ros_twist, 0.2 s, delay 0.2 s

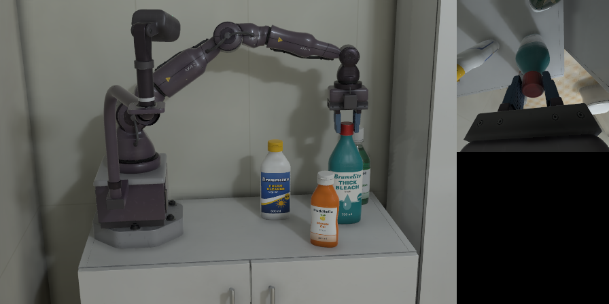R 540 -1 257, 0 0 -100, 100 -8 0, 35. Camera 148 -1629 716, 5 95 -30, 100 -6 -2

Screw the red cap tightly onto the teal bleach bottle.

twist: {linear: {x: 0.000, y: 0.000, z: -0.001}, angular: {x: 0.00, y: 0.00, z: -1.04}}
gripper: {position: 0.025}
